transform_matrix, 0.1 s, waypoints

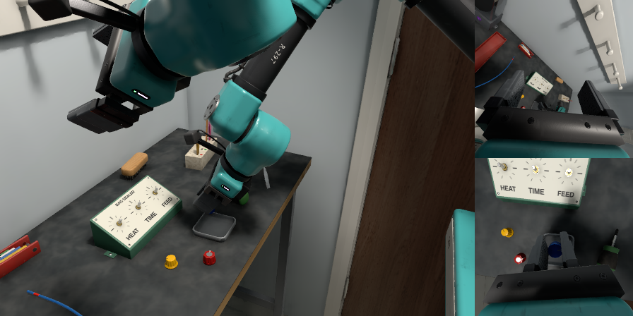R 616 -23 74, 57 13 -81, 28 -96 4, 24. L 592 236 407, 88 -11 -47, 23 -75 62, 94. Camera 286 554 542, 36 -80 -49, -91 -42 1
right matrix: 0.776 0.275 0.568 0.616 0.247 -0.961 0.129 -0.023 0.581 0.040 -0.813 0.074; gripper: 0.024
left matrix: 0.421 0.233 0.876 0.592 0.652 -0.750 -0.113 0.236 0.631 0.619 -0.468 0.407; gripper: 0.094

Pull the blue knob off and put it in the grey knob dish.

right matrix: 0.786 0.270 0.556 0.608 0.242 -0.962 0.126 -0.027 0.569 0.035 -0.822 0.047; gripper: 0.001
left matrix: 0.421 0.234 0.876 0.592 0.652 -0.750 -0.113 0.236 0.631 0.619 -0.468 0.407
